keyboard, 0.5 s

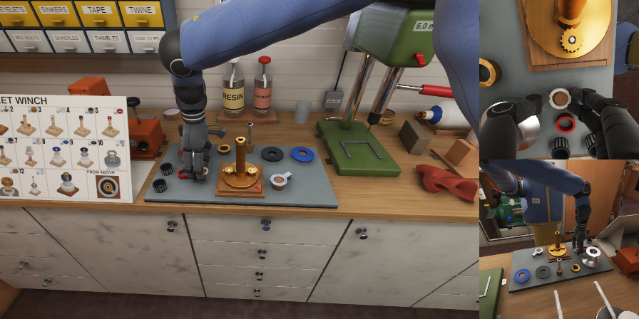R -122 459 512, 0 100 -2, -19 -2 -98, 32, tips 0 -28 176, 15 27 178, -15 26 178. Camera 499, 0 63 77, 100 0 0

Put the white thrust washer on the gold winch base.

> d1 r19 q1 x17 thumb 0 8 -3 index 0 -6 -2 middle 0 -7 -2
